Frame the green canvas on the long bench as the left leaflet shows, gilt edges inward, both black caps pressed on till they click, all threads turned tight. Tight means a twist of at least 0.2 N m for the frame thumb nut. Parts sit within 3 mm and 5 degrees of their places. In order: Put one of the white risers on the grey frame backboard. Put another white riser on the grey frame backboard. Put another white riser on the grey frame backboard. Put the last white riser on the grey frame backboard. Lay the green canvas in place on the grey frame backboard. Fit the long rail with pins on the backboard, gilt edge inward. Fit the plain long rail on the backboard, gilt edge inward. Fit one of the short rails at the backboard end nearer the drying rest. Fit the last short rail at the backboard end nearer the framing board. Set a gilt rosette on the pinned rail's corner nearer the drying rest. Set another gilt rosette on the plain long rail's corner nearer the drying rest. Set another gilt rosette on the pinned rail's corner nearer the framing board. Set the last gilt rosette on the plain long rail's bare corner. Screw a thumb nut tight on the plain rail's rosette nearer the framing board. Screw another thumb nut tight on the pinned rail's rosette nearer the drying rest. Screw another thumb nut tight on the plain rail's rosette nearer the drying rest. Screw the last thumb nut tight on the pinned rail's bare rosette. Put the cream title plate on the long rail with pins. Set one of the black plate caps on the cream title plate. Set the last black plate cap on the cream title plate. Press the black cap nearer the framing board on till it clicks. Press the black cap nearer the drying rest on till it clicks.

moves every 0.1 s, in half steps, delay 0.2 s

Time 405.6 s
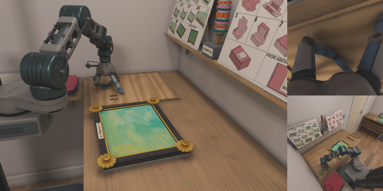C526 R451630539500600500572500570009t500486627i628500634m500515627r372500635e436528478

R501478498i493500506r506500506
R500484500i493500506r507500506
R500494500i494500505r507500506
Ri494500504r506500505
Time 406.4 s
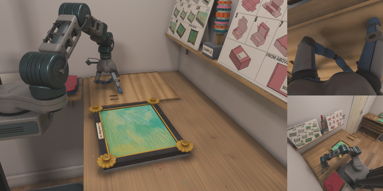C526 R451626539500600500572500570009t500486627i613500647m500515627r386500647e436526477

R500488500r504500503
R500468500r506500504
R500450500
R499444497
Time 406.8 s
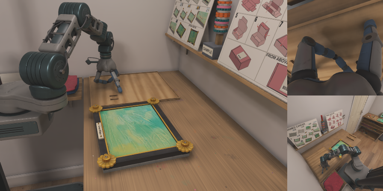C526 R451624539500600500572500570009t500486627i608500650m500515627r388500648e436526477

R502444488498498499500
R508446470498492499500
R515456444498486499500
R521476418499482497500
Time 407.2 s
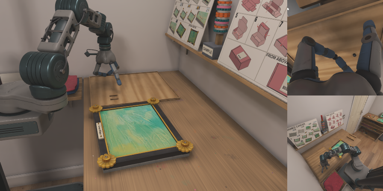C526 R451613537500600500571500571009t500486627i607500651m500515627r392500651e435521473

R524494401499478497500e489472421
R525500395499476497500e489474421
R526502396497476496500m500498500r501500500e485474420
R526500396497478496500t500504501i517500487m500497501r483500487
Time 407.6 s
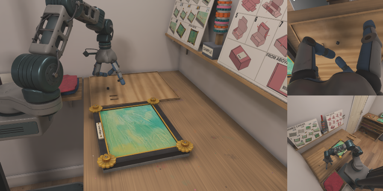C526 R456608517502600500558498581007t500488626i607500651m500513626r392500651e433512455

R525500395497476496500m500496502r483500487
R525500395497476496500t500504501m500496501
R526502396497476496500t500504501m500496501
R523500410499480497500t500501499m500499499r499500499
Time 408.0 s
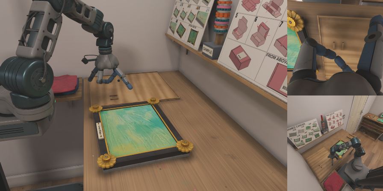C526 R461608495505600500543498590000t500492627i622500640m500509627r378500639e429506440

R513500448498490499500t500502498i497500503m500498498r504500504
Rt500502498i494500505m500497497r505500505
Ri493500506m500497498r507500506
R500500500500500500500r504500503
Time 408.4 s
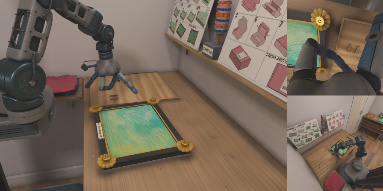C526 R464608483506600500535498594000t500493627i621500641m500509627r379500641e427504432

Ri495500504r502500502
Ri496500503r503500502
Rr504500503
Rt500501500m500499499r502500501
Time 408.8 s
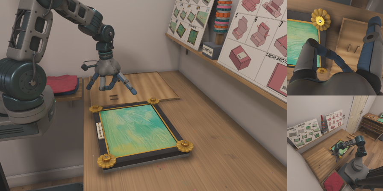C526 R464608483506600500534498594000t500493627i615500646m500508627r383500644e427504432

Rt500493510i496500502m500507511r504500502
Rt500469529i490500506m500536530r510500506
Rt500434532i484500509m500566532r516500510
Rt500425516i484500508m500572518r517500509
Rt500449501m500552502
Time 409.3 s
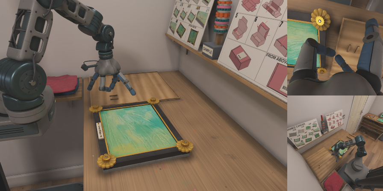C526 R464608483506600500535498594035t500473650i607500650m500527649r392500650e427504432

Rt500478495
Rt500493497i498500501m500512496
Rm500505498
R500498504500502500500t500506499i492500500m500495499r508500500
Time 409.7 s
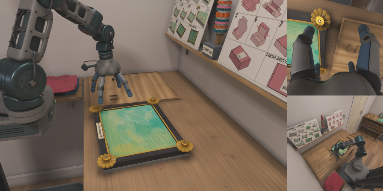C526 R464608483506600500535498594160t500409658i594500657m500590659r406500657e427504432

R501490526500508500500t500512500i487500500m500489499r513500500
R502484554502514501500t500512500i488500500m500489500r512500500
R502488586501522503500t500512500i488500500m500489500r511500500
R504496608501530503500t500512500i488500500m500488500r512500500
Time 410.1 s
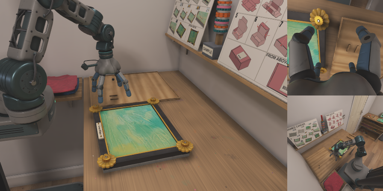C526 R464607486506600500538497592148t500417657i584500658m500584658r416500658e429504435

R505500618501532503500t500512500i488500500m500489500r512500500
R503500617501532503500t500512500i488500500m500489500r511500500
R503500617501532503500t500512500i488500500m500489500r511500500
R503500617502532501500t500512500i488500500m500489500r512500500e523546591
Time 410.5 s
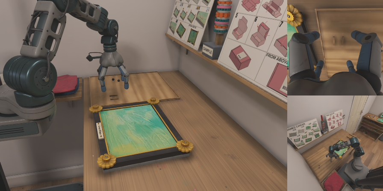C526 R465606508504600499557498582120t500432657i570500658m500571658r430500658e436510452

R503502617502532501500t500512500i488500500m500489500r512500500
R504500615503532502500t500512500i488500500m500488500r512500500
R505500618503532502500t500512500i488500500m500488500r512500500
R504504615502532501500t500512500i488500500m500488500r512500500
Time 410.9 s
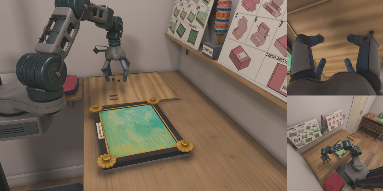C526 R466606529502600499572499569095t500446658i558500658m500560658r442500658e440518467

R502518602502528501500t500512500i488500500m500488500r512500500
R502534582502522501500t500512500i487500500m500487500r513500500
R502544545502512501500t500512500i487500500m500487500r513500500
R500542516503504499500t500512500i487500500m500487500r513500500
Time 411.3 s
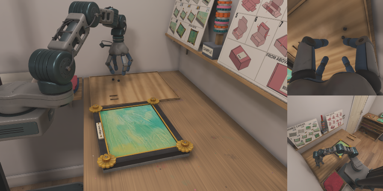C526 R467608555500600499587501549061t500463658i542500658m500544658r458500658e444529491

R500524500t500513500i487500500m500487500r513500500
R501508498t500513500i487500500m500487500r513500500
Rt500506500i487500500m500487500r513500500
Rt500505499i494500499m500488499
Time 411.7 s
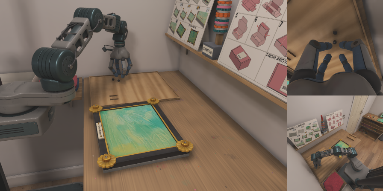C526 R467615559500600499589500546034t500477658i528500658m500530658r471500658e444532493

Ri494500499m500493499r506500499
Ri497500499m500498499
Rt500506498i490500496m500492496r509500496
Rt500499500i499500500m500499500r501500500
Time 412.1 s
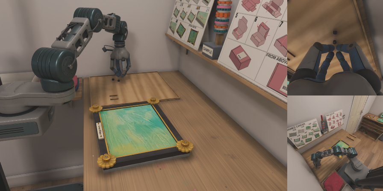C526 R468615559500600500589500546011t500486657i516500657m500516657r484500658e445532493

Rt500504498i493500497m500492497r508500497
R493508501t500499501i502500501m500502501r498500501
R479522504t500504498i495500497m500496497r505500497
R476530505t500501500i498500499m500499499r502500499
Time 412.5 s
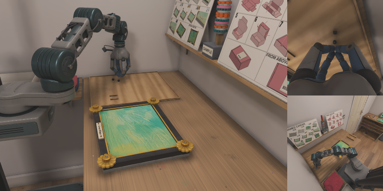C526 R468615559500600500589500546005t500488656i512500656m500512656r488500656e444532493

R482528504t500499501i501500501m500501501r499500501
R491522495i502500502e497514496
R493516487
R494508478m500500501
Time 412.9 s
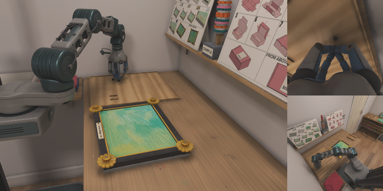C526 R464620560500600500589500546006t500488657i512500656m500513656r488500657e443533494

R492504470
R490504465
R491504463
R491502463
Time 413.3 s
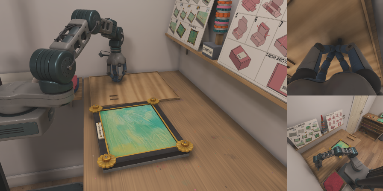C526 R462622555500600500589500546008t500487658i514500658m500513657r487500657e442532489

R491502463i499500500
R489502462
R489504462
R489504462i499500499
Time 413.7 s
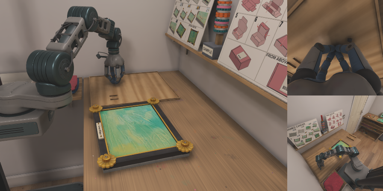C526 R460622548500600500589499546008t500487658i514500658m500513657r487500657e440529483

R491504463
R491502463
R491502463
R489504462m500501501
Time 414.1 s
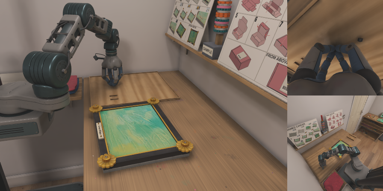C526 R458622541500600501589499546008t500487658i514500657m500513657r487500657e439525477

R489504462i498500500
R489502462
R491502463
R491504463i498500499
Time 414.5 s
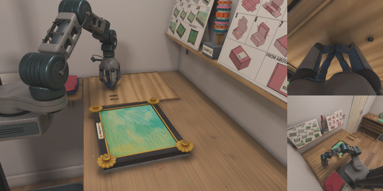C526 R455622533500600501589499546008t500487658i514500658m500514658r487500657e437522471

R491504463
R489504462
R489504462
R489504462
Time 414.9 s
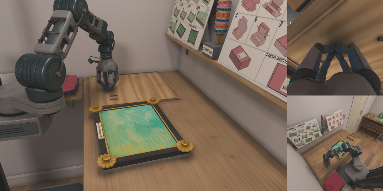C526 R453622526500600501589499546008t500487658i513500658m500514658r487500657e435519466

R489502462i499500499e489492471
R491504463
R491504463
R491502463m500500499
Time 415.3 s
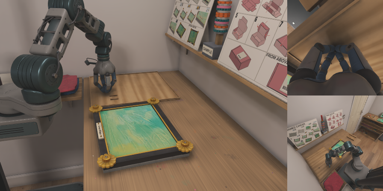C526 R451622519500600500589499546008t500487658i513500657m500514658r487500657e433517460

R489502462
R489502462i499500500
R491502463
R490502465m500500501
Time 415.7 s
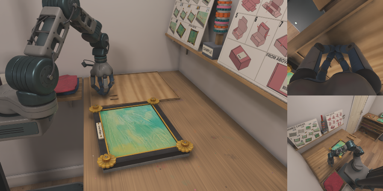C526 R449622511500600500589499546008t500487658i513500657m500514657r487500657e431514455

R491500467
R494484474m500499501
R499464486
R506446497i501500500
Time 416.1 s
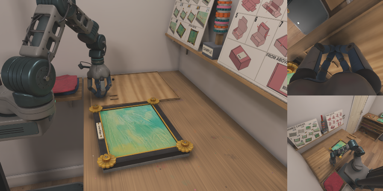C526 R447622505500600500589500546008t500487658i513500657m500514657r487500657e429512451

R515438497i501500500
R519442495m500500499
R519450495
R513468498
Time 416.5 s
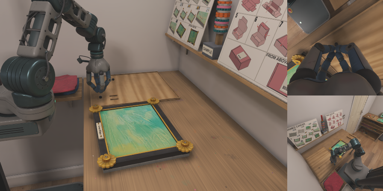C526 R449611503500600500589500546008t500487658i514500657m500513658r487500657e428507444

R504486500
hold
R500500500
hold
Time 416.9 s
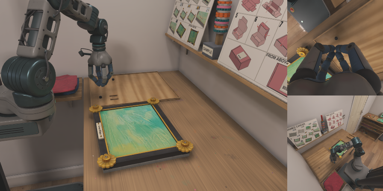C526 R451605502500600500589500546008t500487658i514500657m500513657r487500657e428506443

hold
Rt500499501i501500501m500501501r499500501
Rt500486505i517500506m500514505r485500506
Rt500460508i557500507m500540508r445500507
Rt500441504i584500495m500564503r418500496
Rt500443496i590500475m500565495r417500481
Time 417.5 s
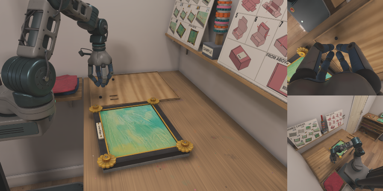C526 R451605502500600500589500546025t500478661i523500661m500521660r478500661e428506443

Rt500459491
Ri527500483r474500486
Ri509500492r482500487
Ri505500496
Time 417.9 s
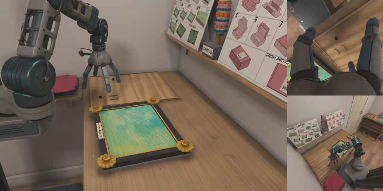C526 R451605502500600500589500546160t500409658i619500642m500590659r388500647e428506443

R500500500500496500500t500507500m500494500
R499502502499478497500t500513500m500488500
R495502504497458496500t500512500m500489500
R493504505498444495500t500511500m500490499e491504504
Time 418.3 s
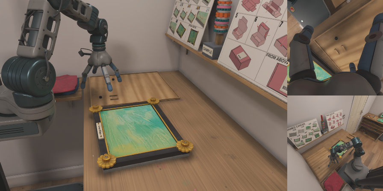C526 R451605502501600500586499551153t500414658i624500638m500587658r377500639e428506443

R494504503498440495500t500512500m500490499
R495504502497438494500t500512500m500489500
R495504504497438494500t500512500m500488500
R493504505497438494500t500512500m500488500
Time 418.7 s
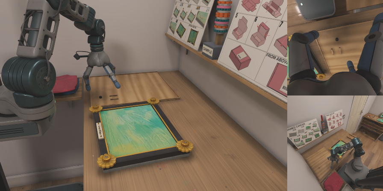C526 R450606503505600499557498582124t500430658i624500638m500573657r376500639e427506444

R494502503497438494500t500512500m500488500
R494504503497438494500t500512500m500488500
R495506504498438495500t500512500m500488500
R494512503498438495500t500512493m500488500
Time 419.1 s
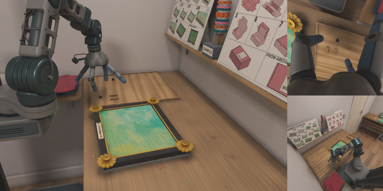C526 R449607504509600500520498598098t500443658i624500638m500561658r376500639e426505444

R494522503498444495500t500512482m500488494
R498542503497464496500t500512474m500488485
R503558502499486497500t500512478m500487475
R504558500t500511488m500488476e501526526
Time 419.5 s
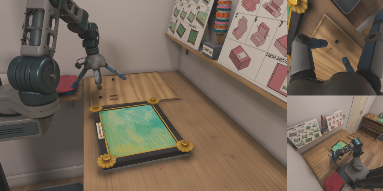C526 R448612505512599503477500597062t500462640i624500638m500544652r376500639e425505446

R503544499500500500500t500510496m500489484
R501524498t500506499m500490492
Rt500506499m500491497
hold
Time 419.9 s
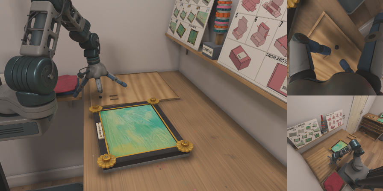C526 R448621505512599503476500597035t500475628i624500638m500529629r376500639e426509451

Rm500495500
Rt500502498i499500501m500496497r501500501
Rt500501500i499500500m500499499r500500499
Rt500500501i500500499m500499501
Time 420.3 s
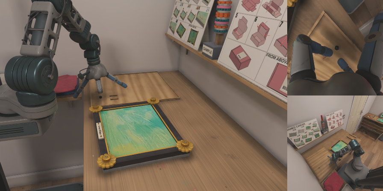C526 R449621505512599503476500597024t500479627i624500638m500522627r376500639e426509451

Ri501500499r499500499
hold
R497510501
R496526500
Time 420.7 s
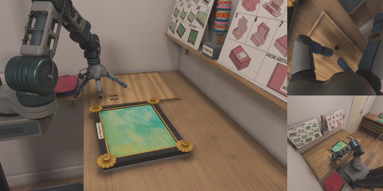C526 R448621505512599503476500597023t500479627i624500638m500521628r376500638e426509451

R496536500501500498500
R497532501
R497528501
R500524500
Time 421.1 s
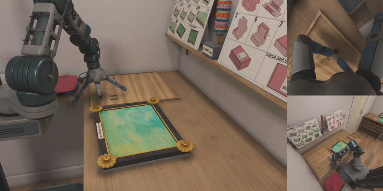C526 R448627505513599503476500597023t500479628i624500638m500521628r376500638e426511453

R500518500
R500508500
hold
hold
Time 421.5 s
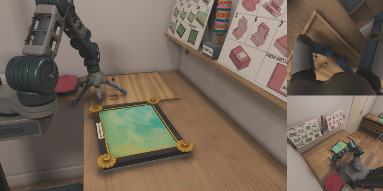C526 R448631505513599504476500597022t500480627i624500638m500520627r376500638e427513456

Rt500499501m500501501
hold
hold
hold
hold
Rt500499502
Rm500502502
Rt500498502
hold
hold
hold
Rt500498503m500502503
hold
hold
hold
hold
Rt500497503
hold
hold
Rm500503503
hold
hold
hold
Rt500497503
hold
hold
hold
hold
Rt500497503
Rm500504503
hold
hold
hold
hold
hold
hold
hold
hold
Rm500503503
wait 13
Rt500497503
hold
hold
hold
hold
hold
hold
Rm500502503
hold
hold
hold
hold
hold
hold
hold
hold
hold
hold
Rm500503502
hold
hold
hold
hold
hold
hold
Rt500498502
hold
hold
hold
hold
Rm500502502
hold
hold
hold
Rt500504501m500496501
Rt500505500m500495500
Rt500505500
